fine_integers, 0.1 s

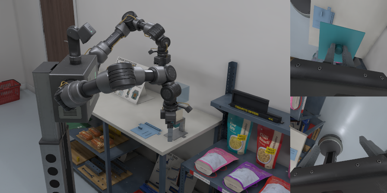R 550 -314 1105, 0 0 -100, 0 -100 0, 110. L 517 286 1183, 0 0 -100, 65 76 -1, 20. Base. Camera 492 -1612 1854, -4 92 -40, 100 4 0
54987,-31390,110541,31412,0,-8,11000,51671,28554,118289,-10844,-29460,86,2022,0,0,0

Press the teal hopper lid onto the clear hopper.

54981,-31387,110551,31419,1,-6,11000,54135,25052,120872,-11129,-29437,33,0,2,0,-3
